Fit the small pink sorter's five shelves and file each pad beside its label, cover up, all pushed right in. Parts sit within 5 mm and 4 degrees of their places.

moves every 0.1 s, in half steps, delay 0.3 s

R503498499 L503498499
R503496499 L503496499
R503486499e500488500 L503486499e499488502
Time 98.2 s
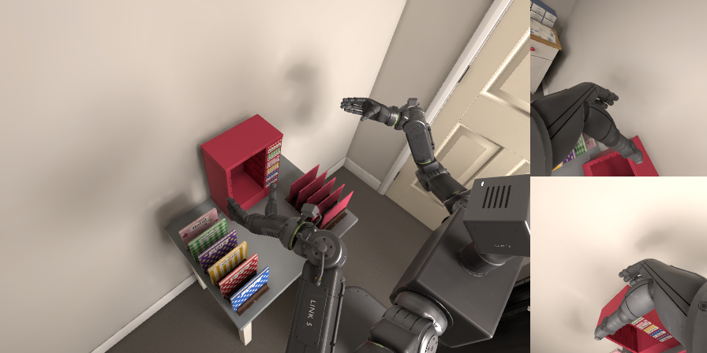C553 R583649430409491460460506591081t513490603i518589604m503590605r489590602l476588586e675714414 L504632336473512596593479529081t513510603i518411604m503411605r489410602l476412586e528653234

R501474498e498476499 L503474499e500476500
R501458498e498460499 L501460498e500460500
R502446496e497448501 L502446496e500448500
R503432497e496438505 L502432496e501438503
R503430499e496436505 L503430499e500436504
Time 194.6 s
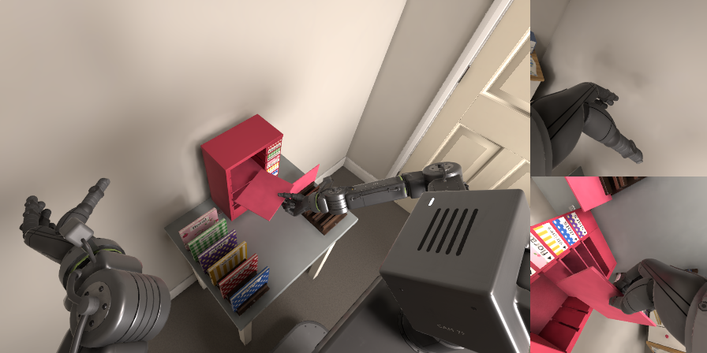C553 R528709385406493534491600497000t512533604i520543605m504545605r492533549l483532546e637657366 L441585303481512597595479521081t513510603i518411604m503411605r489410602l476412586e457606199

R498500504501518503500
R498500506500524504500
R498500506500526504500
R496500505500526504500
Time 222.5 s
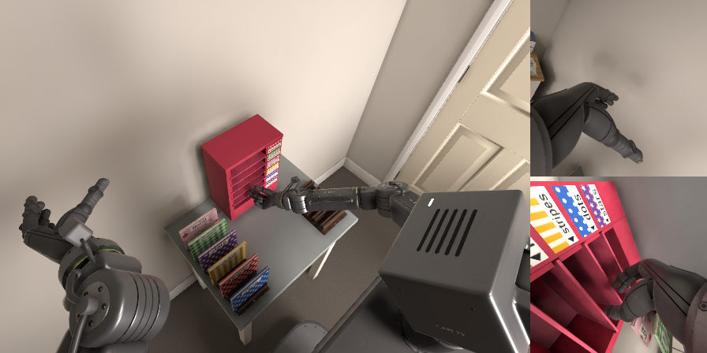C553 R503726402409486539490599511030t513518605i520563606m505560605r492533555l482532550e609677363 L441586303481512597595479521081t513510603i518411604m503411605r489410602l476412586e457606200

R560432434
R549438444
R537448457
R525464471
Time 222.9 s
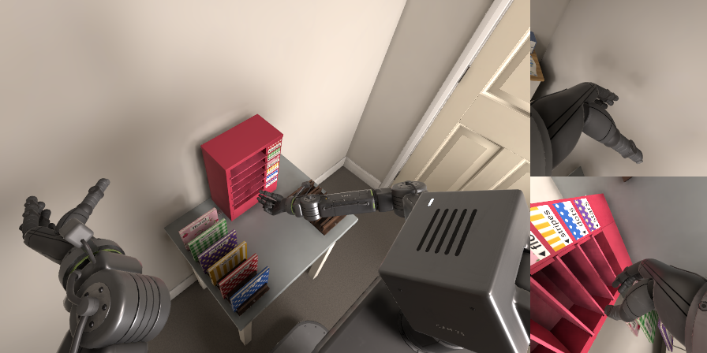C553 R512720393409486539490599511029t513518605i520561606m505560605r492533555l482532550e621674362 L442585303481512597595479521081t513510603i518411604m503411605r489410602l476412586e457606199

R514478482
R508488490
hold
hold
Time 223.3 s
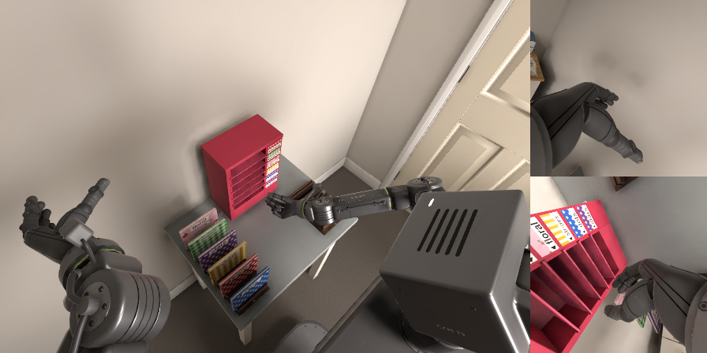C553 R519712385409486539490599511029t513518605i520561606m505560605r492533555l482532550e630669362 L441585303481512597595479521081t513510603i518411604m503411605r489410602l476412586e457606200

hold
hold
B500495500
B500487500
B500476500
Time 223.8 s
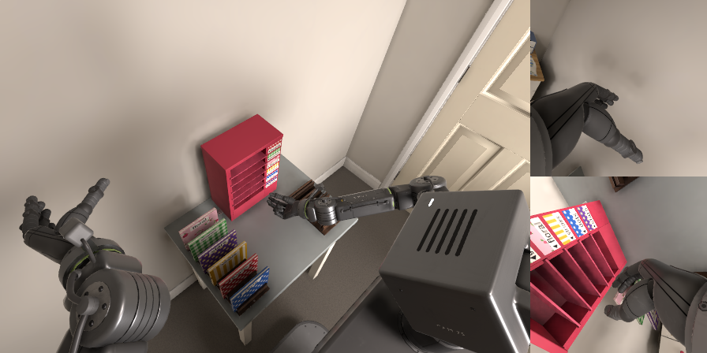C553 R520710384409486539490599511029t513518605i520561606m505560605r492533555l482532550e631668362 L441585303481512597595479521081t513510603i518411604m503411605r489410602l476412586e457606200

B501467500
B501458500
B501450500
B501443500
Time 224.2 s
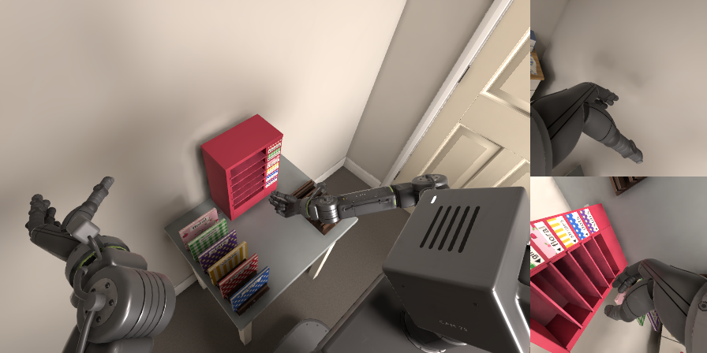C553 R523710387409486539490599512029t513518605i520561606m505560605r492533555l482532550e634668366 L444586305481512597595479521081t513510603i518411604m503411605r489410602l476412586e461606203

B501438500
B501435500
B501432500
B501430500
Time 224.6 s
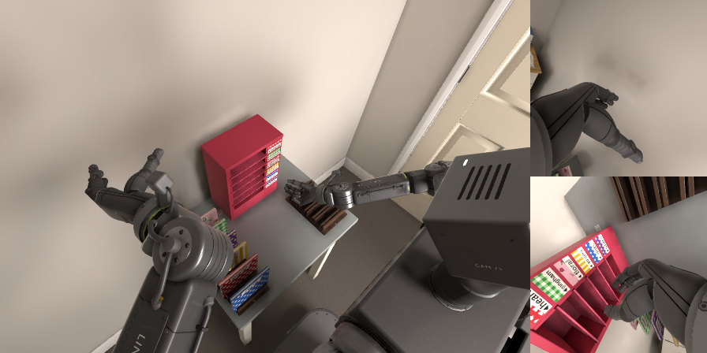C553 R538710401409486539490599511029t513518605i520561606m505560605r492533555l482532550e649668379 L459585320481512597595479521081t513510603i518411604m503411605r489410602l476412586e476606216

B501430500
B501432500
B501436501
B501441501
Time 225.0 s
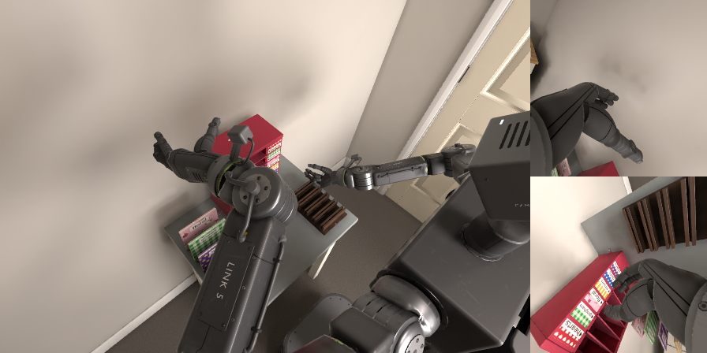C553 R558710420409486539490599511029t513518605i520561606m505560605r492533555l482532550e669668398 L480585338481512597595479521081t513510603i518411604m503411605r489410602l476412586e496606235

B501446500
B501453500
B501461500
B500471500
